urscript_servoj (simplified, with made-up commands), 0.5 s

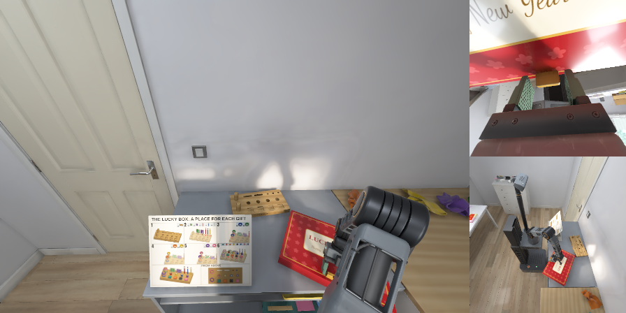R joints 39 43 110 -6 55 -7, 315 -224 81, -42 22 -88, -46 -89 0, 56. Torso joints 578. Base. Camera 30 167 808, 85 1 -53, 1 -100 0
servoj([0.6727, 0.7425, 1.9172, -0.1075, 0.9679, -0.1136])
rq_move(104)
set_torso([0.578])
set_base([0.000, 0.000, 0.0000])

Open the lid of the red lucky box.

servoj([0.7156, 0.5613, 2.2036, -0.0212, 0.4271, -0.2339])
